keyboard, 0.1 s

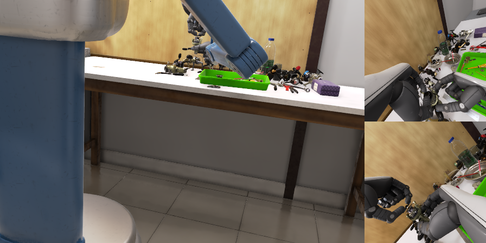R 94 148 1937, -68 11 73, 73 9 67, 23, tips 21 43 176, 33 88 178, 9 88 177, -15 61 79, -31 59 72. L 86 86 1958, 1 99 -14, -70 -9 -71, 5, tips 25 -47 156, 26 -83 157, 10 -63 96, -14 -59 86, -30 -57 78. Camera 1040, 2 28 96, 100 -8 0

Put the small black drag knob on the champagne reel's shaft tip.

R> x15 L> d1 x5
